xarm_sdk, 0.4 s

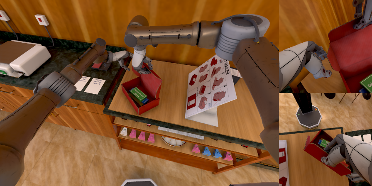R 673 -76 263, 31 -58 -75, -41 63 -66, 1, tips 17 40 134, 25 58 135, 6 57 135, -11 57 130. L 817 21 178, 3 -53 -85, -47 74 -48, 49, tips 13 -18 134, 25 -83 135, 6 -83 136, -11 -84 131. Base. Head -2 50. Camera 135 -2 721, 63 -2 -77, -4 -100 0
right.set_servo_cartesian([673.4, -76.3, 263.5, -138.9, -2.5, -149.3])
right.set_gripper_position(12)
right.move_thumb(16.8, 39.8, 133.7)
right.move_index(24.9, 57.8, 135.3)
right.move_middle(5.7, 56.9, 135.4)
right.move_ring(-10.9, 56.6, 129.5)
left.set_servo_cartesian([817.2, 21.2, 178.3, -150.3, -13.0, -154.7])
left.set_gripper_position(400)
left.move_thumb(13.2, -18.3, 134.5)
left.move_index(25.2, -83.3, 135.5)
left.move_middle(6.4, -83.3, 135.6)
left.move_ring(-11.2, -84.0, 131.0)
base.move(0.0, 0.0, 0.0)
head.move(-2.2, 50.3)

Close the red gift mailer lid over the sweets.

right.set_servo_cartesian([673.5, -76.2, 263.3, -138.9, -2.5, -149.3])
right.set_gripper_position(231)
right.move_thumb(14.4, 26.3, 133.8)
right.move_index(25.2, 73.0, 135.4)
right.move_middle(6.0, 72.9, 135.4)
right.move_ring(-10.9, 73.1, 130.6)
left.set_servo_cartesian([817.3, 21.3, 178.2, -150.3, -13.0, -154.7])
left.set_gripper_position(399)
left.move_thumb(12.9, -18.4, 134.4)
left.move_index(25.2, -82.9, 135.5)
left.move_middle(6.4, -83.3, 135.3)
